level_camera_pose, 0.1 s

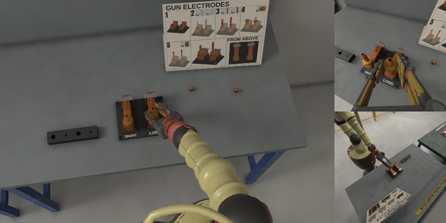R -52 1263 531, -38 69 61, 84 -1 54, 38. Camera 1428, 0 92 39, 100 0 0
R487816383462569561584499554038

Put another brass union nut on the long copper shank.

R487817383462569561585500553028
